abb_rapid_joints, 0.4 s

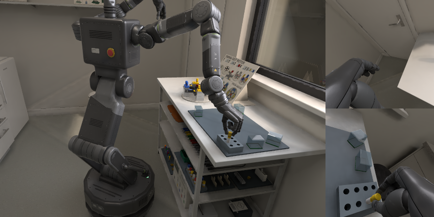R joints 23 116 -138 94 121 33 52, -180 -717 917, 0 1 -100, -2 -100 -1, 3, tips 15 34 124, 16 60 126, 7 44 72, -10 41 64, -21 39 58. L joints 106 -4 -57 68 55 -111 59, 498 -70 1339, 0 0 -100, -100 0 0, 96, tips 15 12 123, 21 -106 124, 4 -106 125, -13 -107 122, -28 -104 102. Torso joints 375. Base. Camera -1015 -754 1367, 84 36 -41, 41 -91 4
T_ROB_R: MoveAbsJ [22.9,115.7,-138.4,94.1,121.0,33.5,52.5], vmax, fine, tool0;
T_ROB_R: g_MoveTo 3.3;
T_ROB_R: Set_thumb [15.1,33.9,124.4];
T_ROB_R: Set_index [15.6,60.4,125.8];
T_ROB_R: Set_middle [6.6,44.0,71.9];
T_ROB_R: Set_ring [-9.7,40.7,64.0];
T_ROB_R: Set_little [-21.1,39.5,57.5];
T_ROB_L: MoveAbsJ [106.2,-3.6,-56.7,67.6,55.3,-110.6,58.5], vmax, fine, tool0;
T_ROB_L: g_MoveTo 96.0;
T_ROB_L: Set_thumb [15.1,12.0,123.1];
T_ROB_L: Set_index [21.1,-105.7,124.2];
T_ROB_L: Set_middle [4.0,-106.2,125.3];
T_ROB_L: Set_ring [-12.5,-106.9,121.5];
T_ROB_L: Set_little [-28.1,-104.4,102.2];
Set_torso [375.4];
Set_base [0.0,0.0,0.0];

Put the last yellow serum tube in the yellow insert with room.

T_ROB_R: MoveAbsJ [18.4,125.3,-132.4,98.7,112.7,30.0,56.1], vmax, fine, tool0;
T_ROB_R: g_MoveTo 0.0;
T_ROB_R: Set_thumb [16.0,46.0,120.8];
T_ROB_R: Set_index [17.6,49.1,122.3];
T_ROB_R: Set_middle [6.6,44.1,67.3];
T_ROB_R: Set_ring [-9.6,40.6,59.4];
T_ROB_R: Set_little [-20.7,39.2,54.6];
T_ROB_L: MoveAbsJ [106.1,-3.5,-56.7,67.7,55.3,-110.6,58.5], vmax, fine, tool0;
